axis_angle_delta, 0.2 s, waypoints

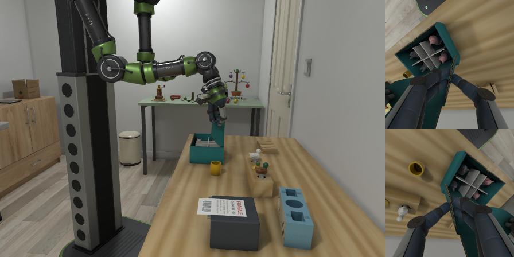R 554 13 182, -3 29 -96, -81 56 20, 0, tips 0 -6 145, 12 8 146, -12 11 146. L 468 235 182, 17 -24 -96, 23 95 -20, 0, tips 0 10 145, 12 -5 146, -12 -7 146. Base. Camera 923 -987 423, -42 87 -24, 90 44 1

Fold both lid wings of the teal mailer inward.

right position: -1.2 0.9 -0.1; rotation: 0.28 0.17 -0.95 20.1; thumb: 0.0 0.9 -0.4; index: 0.0 -0.6 -0.2; middle: 0.0 -0.6 -0.2
left position: -0.3 -1.4 -0.1; rotation: -0.29 -0.08 0.95 20.0; thumb: 0.0 -0.7 -0.3; index: 0.0 0.4 -0.2; middle: 0.0 0.5 -0.2
base: 0.0 0.0 0.0
